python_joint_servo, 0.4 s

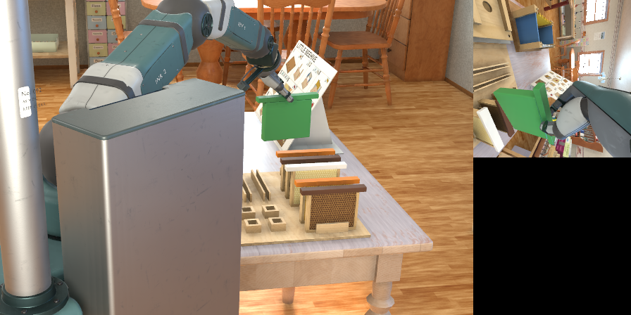R joints 73 62 50 14 -55, 288 -797 300, -34 -56 -75, 85 -53 1, 7, tips 15 30 124, 16 60 125, 7 45 63. Torso joints 716. Base. Camera -705 574 804, 60 -71 -37, -76 -65 2
arm.servo_j([1.269, 1.086, 0.870, 0.252, -0.962])
arm.gripper.move(0.007)
arm.move_thumb(0.015, 0.030, 0.124)
arm.move_index(0.016, 0.060, 0.125)
arm.move_middle(0.007, 0.045, 0.063)
torso.move(0.716)
base.move(0.000, 0.000, 0.000)

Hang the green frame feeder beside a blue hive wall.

arm.servo_j([1.147, 1.092, 0.865, 0.253, -0.960])
arm.gripper.move(0.000)
arm.move_thumb(0.016, 0.043, 0.120)
arm.move_index(0.018, 0.048, 0.121)
arm.move_middle(0.006, 0.045, 0.063)
